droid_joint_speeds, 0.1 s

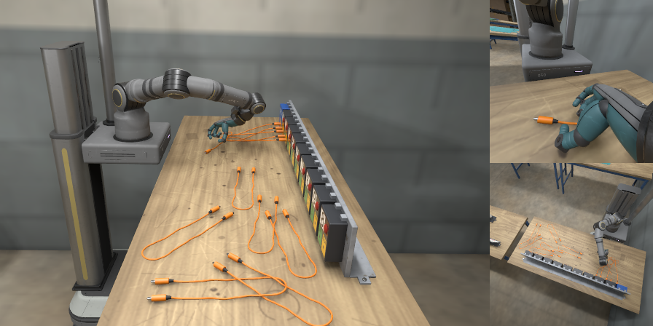R joints 44 69 66 84 -36 108 -91, 376 -31 896, -40 -41 -82, -69 72 -3, 25, tips 13 14 91, 13 65 92, 5 36 62. Torso joints 539. Base. Camera 447 -1447 1422, 3 92 -40, 100 -2 3

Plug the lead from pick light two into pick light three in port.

[0.03, 0.01, -0.02, 0.06, -0.04, -0.03, -0.04, 0.71, 0.005, 0.023, 0.001, 0.005, -0.025, 0.000, 0.000, 0.000, 0.000, 0.000, 0.000, 0.000, 0.00]
